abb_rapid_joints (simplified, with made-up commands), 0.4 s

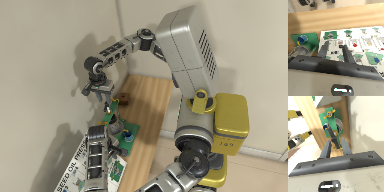R joints 107 22 -94 85 -75 94 -25, 468 -69 318, 0 0 -100, 100 -4 0, 32. L joints 102 53 -97 122 98 -88 48, 362 186 242, 0 0 -100, 35 94 0, 44. Torso joints 466. Base. Camera 79 511 1049, 21 -64 -74, -97 -24 -7
T_ROB_R: MoveAbsJ [107.0,22.3,-93.8,85.3,-74.6,93.8,-24.6], v10, fine, tool0;
T_ROB_R: g_MoveTo 32.0;
T_ROB_L: MoveAbsJ [102.0,53.0,-97.3,122.5,97.5,-88.0,48.2], v10, fine, tool0;
T_ROB_L: g_MoveTo 44.3;
Set_torso [465.6];
Set_base [0.0,0.0,0.0];

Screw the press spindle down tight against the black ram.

T_ROB_R: MoveAbsJ [106.3,19.9,-94.0,77.5,-75.5,94.7,-29.9], v80, fine, tool0;
T_ROB_R: g_MoveTo 0.0;
